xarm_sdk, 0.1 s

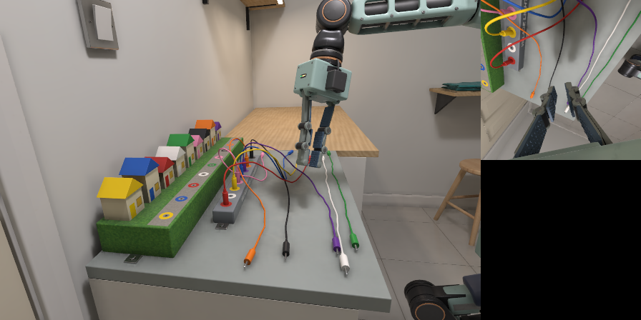R 543 95 125, 15 33 -93, -79 -53 -31, 21. Base. Camera 559 659 303, 21 -93 -31, -98 -21 -5
arm.set_servo_cartesian([543.4, 95.3, 124.6, -161.4, 10.7, -52.6])
arm.set_gripper_position(127)
base.move(0.0, 0.0, 0.0)

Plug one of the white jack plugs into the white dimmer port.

arm.set_servo_cartesian([522.6, 136.6, 120.1, -164.2, 22.5, -61.3])
base.move(0.0, -0.1, 0.0)
